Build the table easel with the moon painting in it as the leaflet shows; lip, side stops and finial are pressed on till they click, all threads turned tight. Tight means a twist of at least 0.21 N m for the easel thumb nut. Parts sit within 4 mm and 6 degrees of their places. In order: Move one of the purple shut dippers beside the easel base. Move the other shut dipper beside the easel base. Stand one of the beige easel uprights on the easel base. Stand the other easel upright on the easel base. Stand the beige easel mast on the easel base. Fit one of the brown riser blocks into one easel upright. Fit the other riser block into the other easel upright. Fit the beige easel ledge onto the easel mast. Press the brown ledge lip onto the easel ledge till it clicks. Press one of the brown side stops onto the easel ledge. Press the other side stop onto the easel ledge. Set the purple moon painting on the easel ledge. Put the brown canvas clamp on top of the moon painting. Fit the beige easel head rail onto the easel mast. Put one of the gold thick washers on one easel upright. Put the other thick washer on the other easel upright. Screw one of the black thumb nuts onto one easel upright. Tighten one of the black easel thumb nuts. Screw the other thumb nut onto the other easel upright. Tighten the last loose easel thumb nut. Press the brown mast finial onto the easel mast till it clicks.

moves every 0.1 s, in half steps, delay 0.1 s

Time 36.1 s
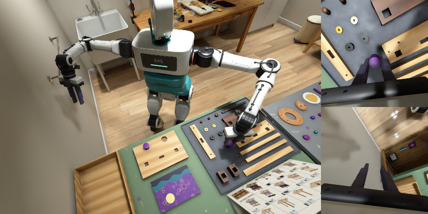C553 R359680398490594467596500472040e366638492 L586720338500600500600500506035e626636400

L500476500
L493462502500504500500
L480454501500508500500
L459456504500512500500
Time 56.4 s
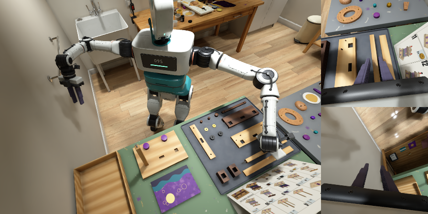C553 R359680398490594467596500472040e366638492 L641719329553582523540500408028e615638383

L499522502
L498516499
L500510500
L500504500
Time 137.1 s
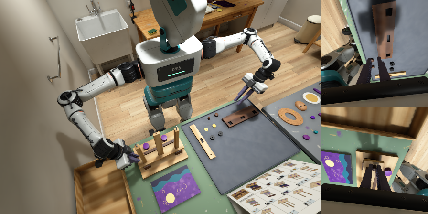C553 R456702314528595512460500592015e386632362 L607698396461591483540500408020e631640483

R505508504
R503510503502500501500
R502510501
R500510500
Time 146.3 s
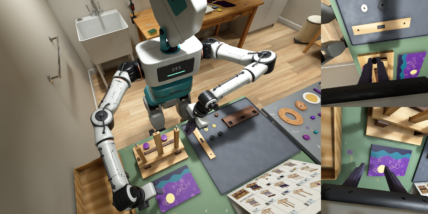C553 R479706272525596511588472539067e432632333 L523696346473596489541501409015e606616388

L467522477
L479530487
L487528494
L494518498
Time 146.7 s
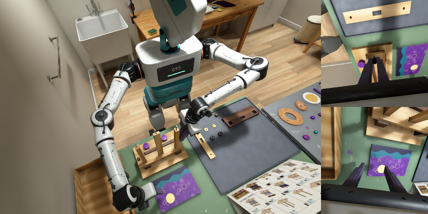C553 R479706272525596511588472539067e432632333 L514700340472595488540500408015e598620382

hold
hold
hold
hold
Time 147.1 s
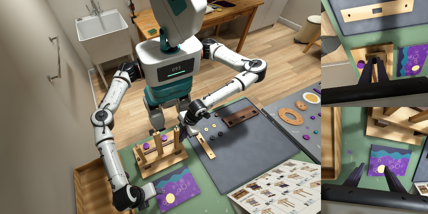C553 R479706272525596511588472539067e432632333 L513702340472595488540500408015e597621382

L498504499502500501500
L495508496
L494510498
L497512500
L500512500
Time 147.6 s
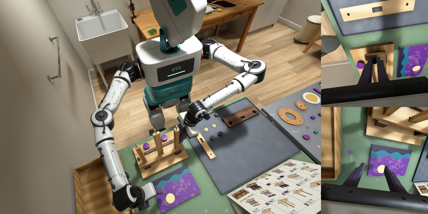C553 R479706272525596511588472539067e432632333 L512704339472595488540501408015e596622381

L500510500
L500510500
L500508500
L500500500
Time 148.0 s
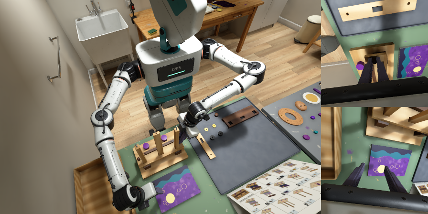C553 R479706272525596511588472539067e432632333 L512705339471595488540500408015e597623381

hold
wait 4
L500506500
L500510500
L502516501
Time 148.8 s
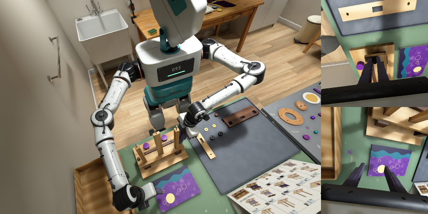C553 R479706272525596511588472539067e432632333 L512705339471595488540501408015e597623381

L502520501
hold
hold
L502520501
L502522501
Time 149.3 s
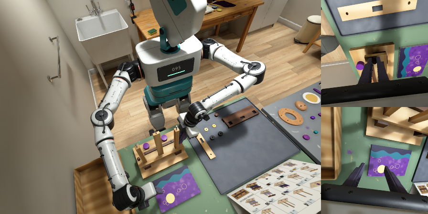C553 R479706273525596511588472539067e432632333 L512706339471595487540500408015e597624381

L502524501
L503526500
hold
hold
L503512500
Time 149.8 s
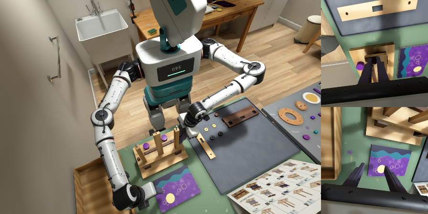C553 R479706273525596511588472539067e432632333 L512706339470595487540500408015e597624381

L502500501503498497510
L502498501501498498507
hold
hold
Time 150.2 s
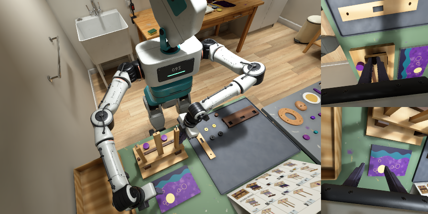C553 R479706272525596511588472539067e432632333 L512706339471595488541501409015e597624381

R500502500 L503496500
R503510503 L506484502
R507520504 L512470505
R512534505 L519460506503492503500
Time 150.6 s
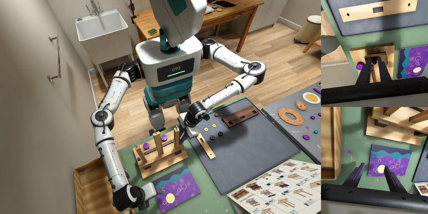C553 R480708273525596511588472539067e432633333 L513704340471595488541501409022e598622382

R516544506 L526456504508482507500
R513538506 L528464495514470512500e529484522
R510524504 L527476484518458516500e524494518
R504512501 L530484465518450519500
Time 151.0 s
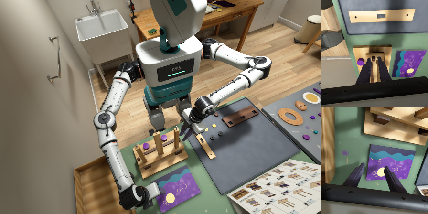C553 R482715274525596512588472539067e434637333 L519695339467594490556510418022e604619386

L533494447521446521508
R500500500 L533504428521444521500
L532514414521446521500
L529524406521446521500e482536481
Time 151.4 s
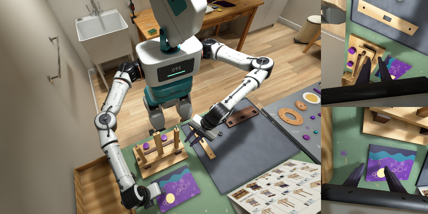C553 R483716274525596511588472539067e433637333 L526695326457590489581532451030e606626386

L526530403521444521500e471540475
L520536406519444521500e468544475
R500502500 L516540414519444521500e467546480
L510540430519446521500e470542482
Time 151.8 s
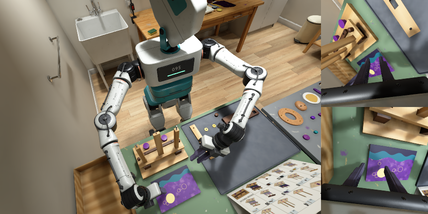C553 R483716274525596511588472539067e434637333 L531702305448584484586551494030e599636381

L505540449517452520500e478532489
L499540467513462516500e487528494
L494540482509472511500
L489538491
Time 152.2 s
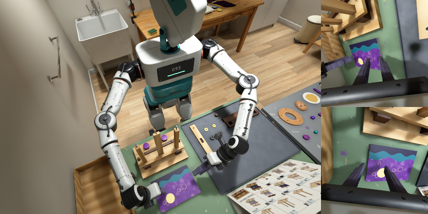C553 R483716274525596511588472539067e434637332 L531711295443579477574561528030e595643380

L491534495500496500500
L493520496
hold
L500500500500500500500
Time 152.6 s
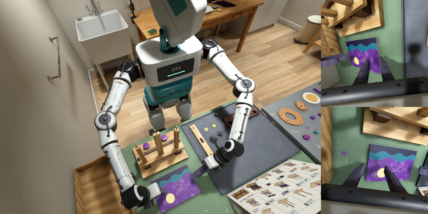C553 R483717274525596511588472539067e434637332 L530716294443579476572562532030e593646379

hold
R500502500 L501502498
R503512503 L498510499
R506522502 L493520499
R507526504 L491526498
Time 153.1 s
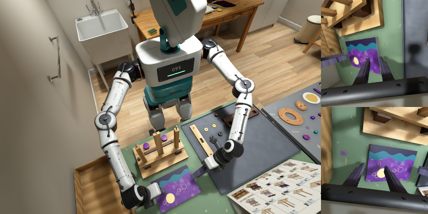C553 R483718274525596511588472539067e434638333 L530717294443579476572562532030e593647379

R507524504 L491526498
R507518504 L490518496
R509512505 L490510494
R512506505 L490506494
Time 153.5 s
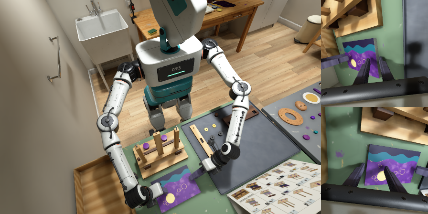C553 R485723275525596511588472539067e435641332 L527723293443579476572562532030e589650378

R513502506 L487502494
R515500507 L487500494
R519500509 L482498493
L481498494
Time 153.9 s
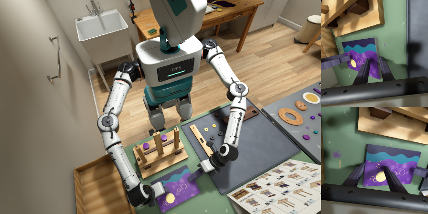C553 R486723275524597510589474539068e435640332 L526723292444580476573561532032e586650377

R519498509
R519492509 L481492497
R519484509 L481484497
R519472509 L483472496
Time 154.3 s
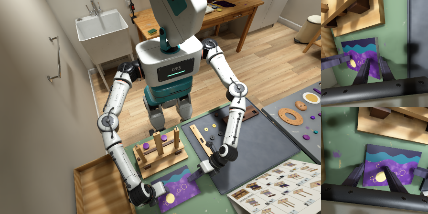C553 R486723275523597510589475538069e435639332 L526723292445580476573560533032e586649377

R519464509e496478502 L484460497
R519458509 L481456497
R518460510 L481458497
R518474510 L481472497e501484498
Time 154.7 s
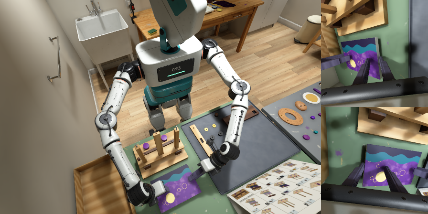C553 R486716275523597510589475539069e434635332 L526716292446580476573559533032e588645377

hold
L481494497
hold
R519496509501498493500 L483492496
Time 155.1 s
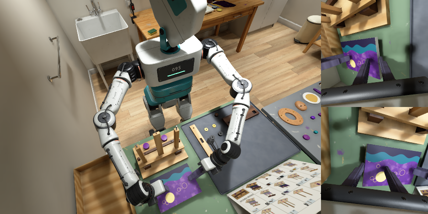C553 R486714275523597510589475538069e434634332 L526714292445580476573559533032e588644377

R520484507499498492500 L484480494493500505500
R521466503495498490500 L485462493489500501500
R527440497486498485500 L489436488481500497500
R528416492480496483500 L492414482476500495500
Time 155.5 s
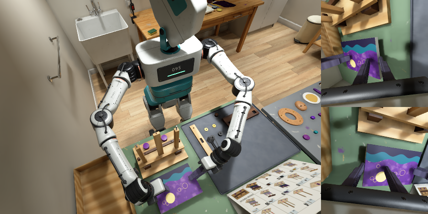C553 R487707274526597503588475540069e428631334 L527707291448580471575559529032e592639378

R529402491477496480500e449458519 L493398481471500494500e528432514
R531396492474496481500e449458522 L494392482468500491500
R529392494473496479500e451464523 L493390483468502491500
R526392494473496479500 L490390484468502491500
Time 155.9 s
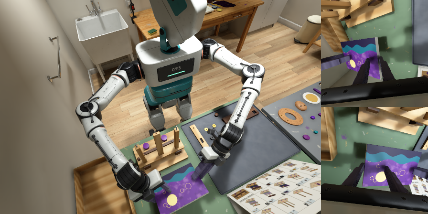C553 R490686270535592483585476547069e417622339 L529685287456577454581556517032e598622382

R525390495473496479500 L489390485468502491500
R523390498472496481500 L488388490467502492500
R520390504470496479500e457480529 L484388494465502491500e501426530
R516388509470494479500e454482532 L482388500467502490500e492422533
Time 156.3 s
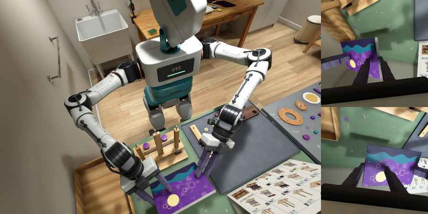C553 R491662268544582463583479552069e408617345 L531662285464568436587550505032e599606388

R510390516470494479500 L475388507467504490500e491428535
R506392524470494479500 L473392513467504490500e490432539
R504392532470494482500 L469394521467504490500e489436541
R501394535470494482500 L466394527467506490500e492446540
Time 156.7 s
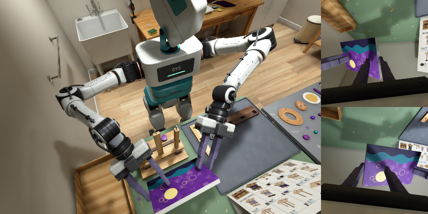C553 R489639271552566446580483557069e397615353 L529639288472555421592540495032e597590396

R503400537472494481500 L469398526468506491500e494456537
R505408534475494483500 L470408522471506491500e495466530
R507432525481494489500 L473430516478506494500e496480520
R511456520489494491500 L477456512486506498500
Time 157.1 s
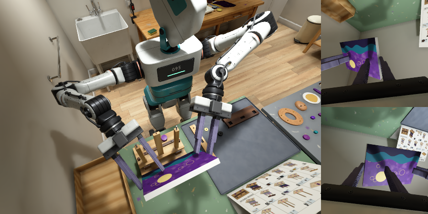C553 R487621276557549434579488560069e391616360 L526620293476541412595530488032e596582404

R514478515495494493500 L480478504493506499500
hold
L482496500
hold
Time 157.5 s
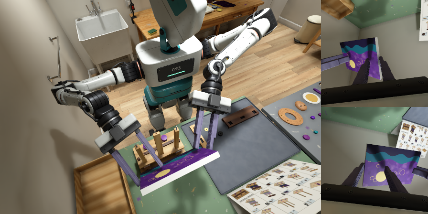C553 R486618276558546433579488560069e390616360 L526618294476539411595529487032e596581405

B499500500
B492500500
B480500499
B466500498
B454500497
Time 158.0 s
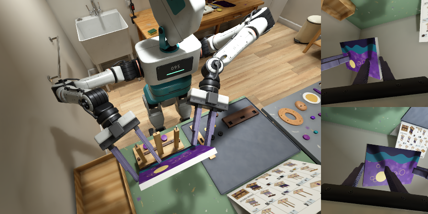C553 R483618284558547433579488560069e387616368 L523618301476539411595529487032e593581412

B446500497
B442500497
B442500497
B446500497
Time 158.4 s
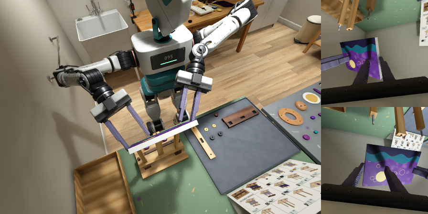C553 R473618308557546432580488559069e378616393 L513618325475539411595529486032e585581435

B453500497
B464501498
B478501499
B492500500
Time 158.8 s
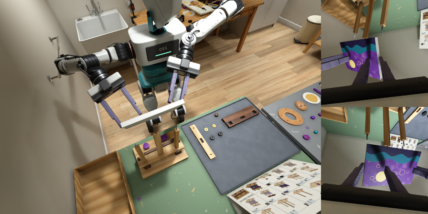C553 R467617325557546432580488558069e372616410 L507617341475538411595528485032e579581450

hold
hold
hold
hold
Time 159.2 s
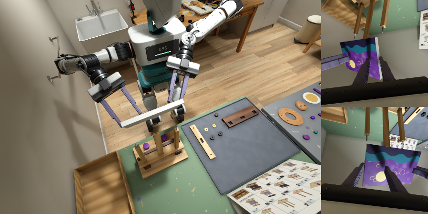C553 R467618324557546432580488559069e372616410 L507618340475539411595529485032e579581450

hold
hold
hold
R516508509498494496500 L483508498496508502500
R515522507494494495500 L483520498493508499500
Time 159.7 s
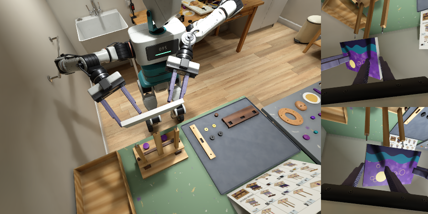C553 R467618324557546432580488559069e372617410 L507618340475538411595528485032e579582450

R511542512488494492500 L479542503488506495500
R507558522485494490500 L474558512484506494500
R501570533485496490500 L470570522483510496500
R500574540484496491500 L470574529481510494500e520562462
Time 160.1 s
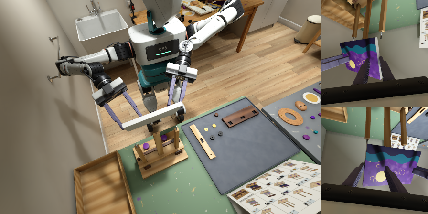C553 R466629326558537427580490559069e366626416 L505628342475532408596522482032e583591444

R503578539482496490500 L471578530481508494500e510564458
R502578534482494490500 L471578525481508494500e504570456
R509570523485492493500 L475570513484508494500e500568460
R515560513487492494500 L480560504487506497500e495560466
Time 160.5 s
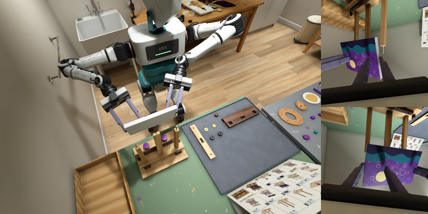C553 R463645331558524422581494559069e360634425 L503645347475520405596515478032e584604435

R518556510490492494500 L483554501488504495500e494554471
R519554506490492494500 L486554498488506495500e491554474
R520554501490490494500 L487552494488506495500e488550477
R523554498491490495500 L488552490488504495500e486552477
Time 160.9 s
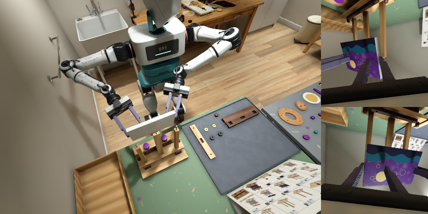C553 R463657330559514421580497559069e361636424 L503657347476512404597509477032e582615430

R522560493490490496500e516522472 L489558485488504495500e486560477
R523568488488490495500e522532466 L492566482487504494500e480566477
R526576485488490492500 L491572479488502495500e480568480
R527572487490490494500 L491570479490502496500e478564483
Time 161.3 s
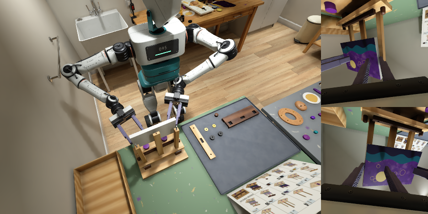C553 R464671326562505421579499562069e365641417 L504671343478505402598503478032e579629425

R525560493494490498500 L490560484493504496500
R521542500 L487542491
R520524504498492499500 L487524497498506499500e497530500
hold
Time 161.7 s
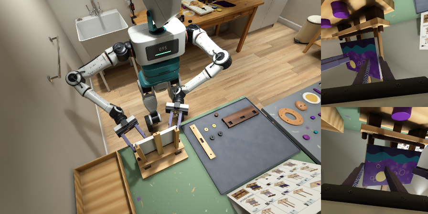C553 R465682323563501422578500563069e368646413 L505682340480501402598501480032e576637424

R518502510500494500500
hold
hold
hold
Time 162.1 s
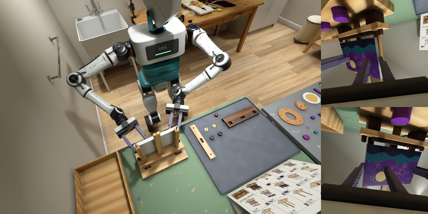C553 R465683323563500422578500563069e369646412 L505683340480501402598500480032e577639424

R522500506 L487500497
R523504504498494499500 L488504492498508499500
R524506502 L489506491
R524506502498494499500 L491506492498506499500e503516503
R522510506 L488510495498506499500e506524505
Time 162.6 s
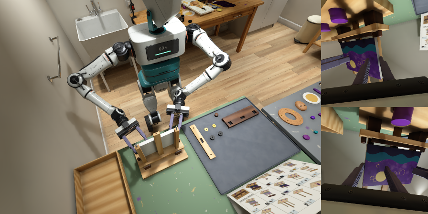C553 R466685321563499422578500563069e370648410 L506685339479500402598499479032e578642425

R519516509 L486514498e502526504
R518514510 L484512500
R518510510 L483510501
R516508509 L484506500
